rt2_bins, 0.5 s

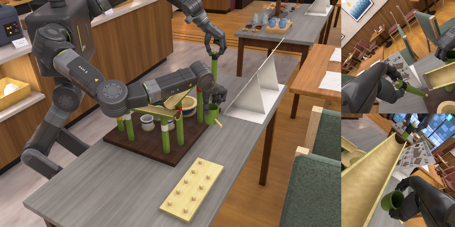R 591 -208 164, 0 0 -100, 59 81 0, 49, tips 15 12 125, 24 75 125, 6 76 126, -10 42 56, -22 41 51. L 627 19 301, 1 0 -100, -93 36 -1, 18, tips 16 -30 124, 25 -63 125, 6 -62 125, -10 -43 56, -22 -42 51. Base. Camera 478 -1227 801, -4 84 -54, 100 1 -6

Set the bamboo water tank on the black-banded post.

0 128 128 128 128 128 128 165 128 128 128 128 128 128 128 128 128 128 128 128 128 128 128 121 123 113 127 127 131 246 128 128 128 128 128 128 128 128 128 128 128 128 128 128 128 128 128 128
